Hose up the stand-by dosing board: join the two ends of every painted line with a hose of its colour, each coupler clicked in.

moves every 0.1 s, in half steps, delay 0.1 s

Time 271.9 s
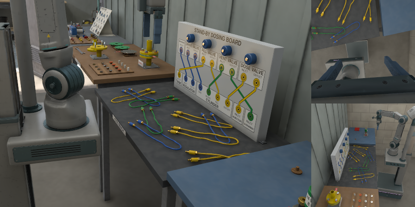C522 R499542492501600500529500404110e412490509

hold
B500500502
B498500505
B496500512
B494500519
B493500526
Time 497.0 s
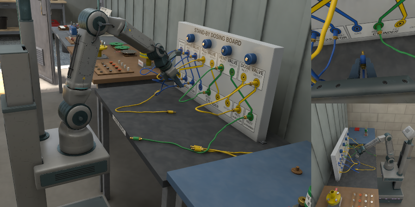C522 R540622618559577525539500408014e440539553

R576526549
R551512525
hold
R504496497
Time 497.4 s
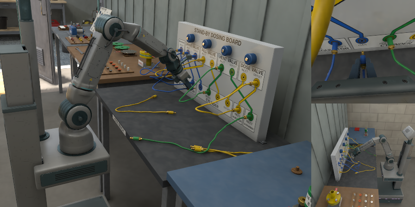C522 R552627626558577526541500409014e455545562

hold
hold
R500500500
hold
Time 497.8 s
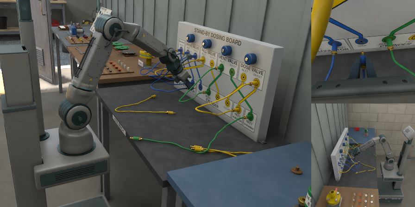C522 R552627626558577527541500409014e455545562

hold
hold
hold
hold
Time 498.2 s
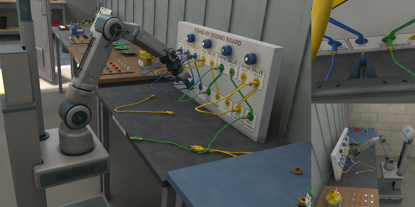C522 R552627626558577527541500409014e455545562

hold
hold
hold
hold
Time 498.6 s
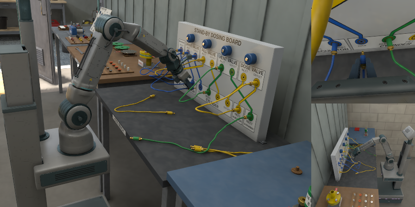C522 R552627626558577526541500409014e455545562

hold
hold
hold
hold
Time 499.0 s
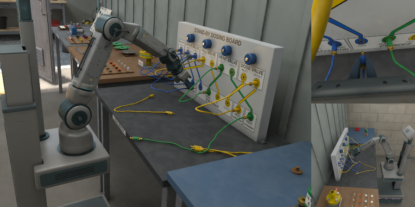C522 R552627626558577526541500409014e455545562

hold
hold
hold
hold
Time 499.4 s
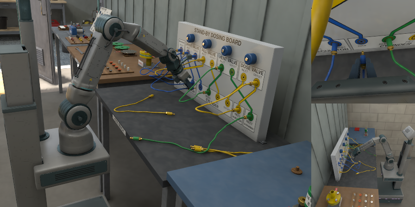C522 R552627626558577526541500409014e455545562

hold
hold
hold
hold
